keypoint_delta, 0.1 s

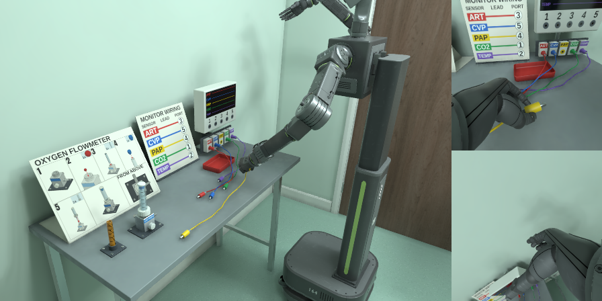R 326 25 1947, -78 34 -53, -40 40 83, 81, tips 13 -10 103, 18 89 104, 3 90 105, -11 90 102, -24 88 86. L 115 680 1356, 25 80 54, 94 -6 -34, 5, tips 13 -27 104, 13 -53 105, 5 -37 56, -8 -33 51, -17 -33 46. Base. Camera 736, 1 40 92, 100 -1 0

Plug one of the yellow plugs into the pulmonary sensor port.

R499501501501499500500499500 L498478553475492523482495509t501489497i501510497m500500499r500500499l500500499 B500500500
